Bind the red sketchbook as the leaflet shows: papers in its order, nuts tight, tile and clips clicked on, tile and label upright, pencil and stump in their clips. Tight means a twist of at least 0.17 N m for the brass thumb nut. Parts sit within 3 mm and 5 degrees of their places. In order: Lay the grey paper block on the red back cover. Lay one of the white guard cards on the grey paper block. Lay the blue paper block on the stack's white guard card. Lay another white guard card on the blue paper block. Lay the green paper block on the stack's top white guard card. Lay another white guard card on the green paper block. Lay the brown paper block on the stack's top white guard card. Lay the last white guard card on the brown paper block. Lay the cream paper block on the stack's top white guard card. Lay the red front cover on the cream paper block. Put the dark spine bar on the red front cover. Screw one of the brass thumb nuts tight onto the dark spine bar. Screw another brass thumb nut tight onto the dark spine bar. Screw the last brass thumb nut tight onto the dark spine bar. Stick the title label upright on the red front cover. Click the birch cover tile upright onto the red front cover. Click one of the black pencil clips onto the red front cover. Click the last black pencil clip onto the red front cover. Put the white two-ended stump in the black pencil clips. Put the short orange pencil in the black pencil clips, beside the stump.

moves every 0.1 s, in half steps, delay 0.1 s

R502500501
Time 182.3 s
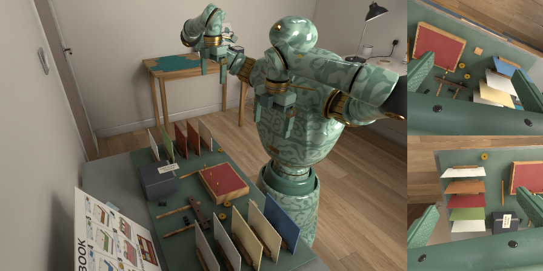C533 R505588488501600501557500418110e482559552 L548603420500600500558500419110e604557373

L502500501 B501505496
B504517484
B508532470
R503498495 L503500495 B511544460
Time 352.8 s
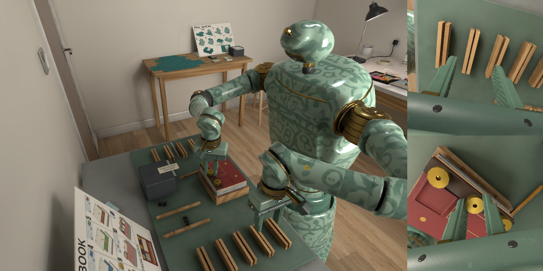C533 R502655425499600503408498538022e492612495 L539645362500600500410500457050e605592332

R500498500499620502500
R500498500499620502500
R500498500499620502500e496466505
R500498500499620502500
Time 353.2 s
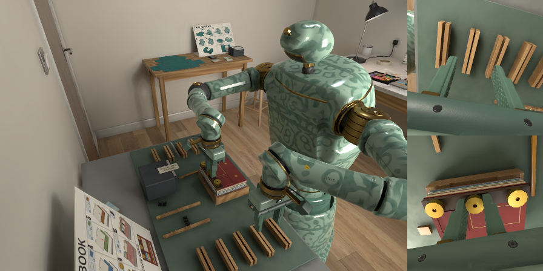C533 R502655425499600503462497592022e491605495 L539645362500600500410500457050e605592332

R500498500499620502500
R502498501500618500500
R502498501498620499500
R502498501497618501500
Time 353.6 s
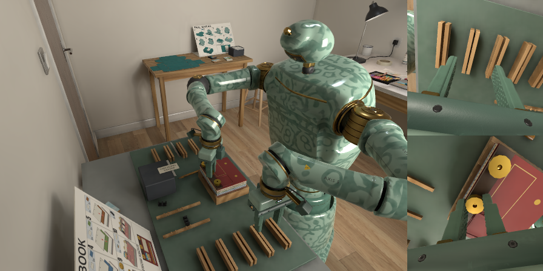C533 R502655425499600503549498587022e490597495 L539645361500600500410500457050e605592332

R502498501500618500500
R504498502500618500500
R504498502500620500500
R504500502500620500500
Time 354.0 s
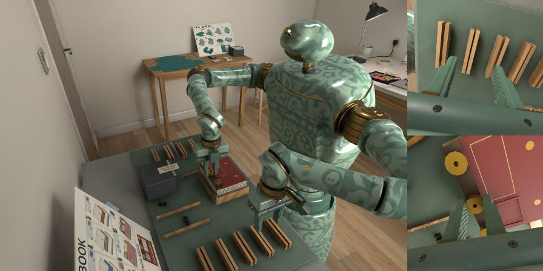C533 R501655425499600503600501505022e491586494 L539645361500600500410500457050e605592332

R504500502499618502500
R506500501499618502500
R506500501500618500500
R506500501498618499500
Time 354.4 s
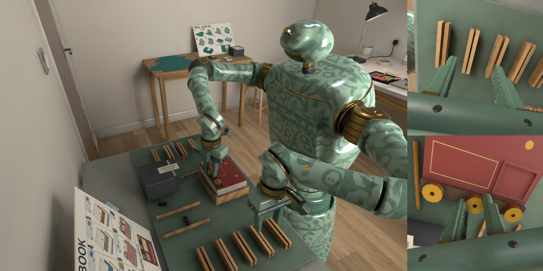C533 R501655425498600503566503425022e494578493 L538645362500600500410500457050e605592332

R506500501498618499500
R509500500498620499500
R509500500500618500500
R510500498498618499500
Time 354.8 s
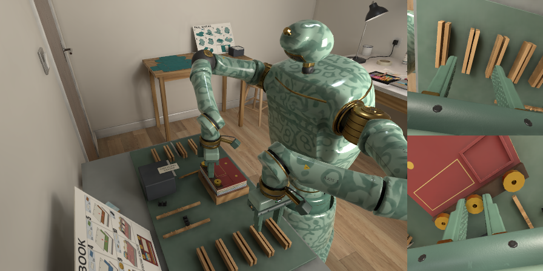C533 R501655425498600503483502401022e498569490 L538645362500600500410500457050e605592332

R510500498498610499500
R510500498498568499500
hold
R508500497499504497500
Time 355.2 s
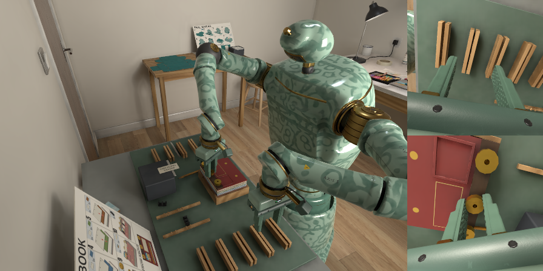C533 R501655426498600503436501423022e501564488 L538645362500600500410500457050e605592332

hold
hold
R508500497500490500512
R508500497501448498500
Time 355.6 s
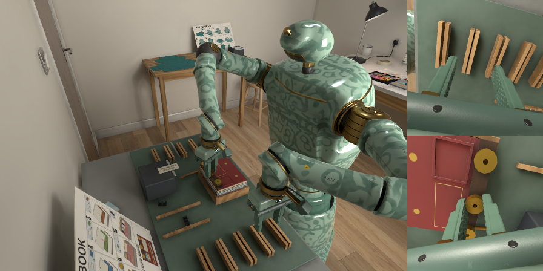C533 R501655425498600503435501424022e501564488 L539645362500600500410500457050e605592332

R507498499501404498500
R499498502499384497500
R499500502500380500500
R500500500500382500500
